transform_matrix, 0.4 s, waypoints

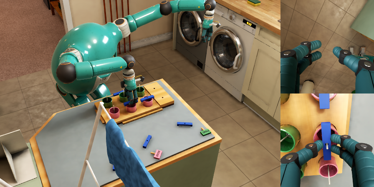R 458 -202 97, 5 -3 -100, 87 -49 5, 11, tips 0 -15 145, 12 13 147, -12 13 147. L 566 527 155, 1 -1 -100, -8 -100 1, 21, tips 0 19 145, 12 -19 147, -12 -18 146. Base. Camera 1183 -1200 1120, -43 65 -62, 84 54 -2
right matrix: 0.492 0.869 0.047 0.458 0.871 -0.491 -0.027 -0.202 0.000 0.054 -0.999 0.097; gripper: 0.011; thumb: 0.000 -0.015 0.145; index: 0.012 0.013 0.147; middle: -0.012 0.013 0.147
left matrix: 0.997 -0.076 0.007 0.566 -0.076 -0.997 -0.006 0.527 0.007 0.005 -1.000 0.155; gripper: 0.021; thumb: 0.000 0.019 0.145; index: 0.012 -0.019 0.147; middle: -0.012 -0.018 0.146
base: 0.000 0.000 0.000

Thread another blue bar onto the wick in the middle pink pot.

right matrix: 0.492 0.869 0.048 0.459 0.871 -0.491 -0.026 -0.202 0.001 0.054 -0.999 0.085; gripper: 0.000; thumb: 0.000 -0.005 0.141; index: 0.012 0.005 0.144; middle: -0.012 0.005 0.144
left matrix: 0.997 -0.076 0.007 0.566 -0.076 -0.997 -0.006 0.527 0.007 0.006 -1.000 0.155
